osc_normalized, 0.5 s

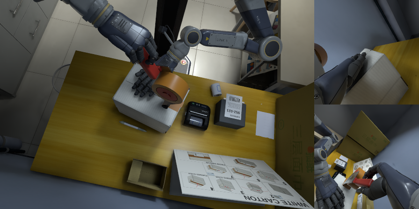R 501 -27 1183, 11 28 -95, 23 93 30, 18, tips 16 31 124, 24 63 125, 7 63 124, -10 43 56, -22 41 51. L 446 -7 908, 29 -18 -94, -78 52 -34, 26, tips 53 -105 74, 27 -142 99, 4 -149 105, -18 -145 97, -40 -123 85. Base. Camera 769 33 1645, -30 1 -95, -20 98 7

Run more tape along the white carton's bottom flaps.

[-0.028, -0.092, -0.012, 0.025, -0.004, 0.000, 0.95, 0.000, 0.000, 0.000, 0.000, 0.000, 0.000, 0.000, 0.000, 0.000, 0.000, 0.000, 0.000, 0.000, 0.000, 0.000, -0.374, 0.252, 0.034, 0.086, 0.120, -0.390, 0.39, 0.010, 0.006, -0.002, -0.002, -0.006, -0.008, 0.007, -0.020, -0.018, -0.002, -0.010, -0.012, 0.000, 0.000, 0.000, 0.000, 0.000, 0.000]
